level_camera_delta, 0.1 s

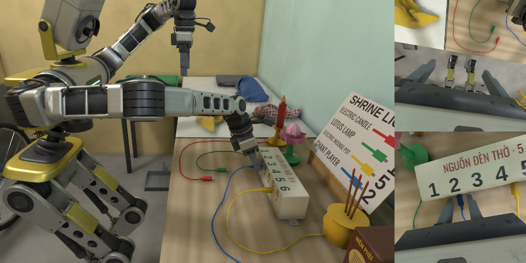R 191 427 702, 42 91 1, 2 1 -100, 32. L -39 170 896, 0 100 0, -3 0 -100, 110. Base. Camera 478, 1 41 91, 100 -1 0

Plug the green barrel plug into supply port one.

R496493501 B500500500
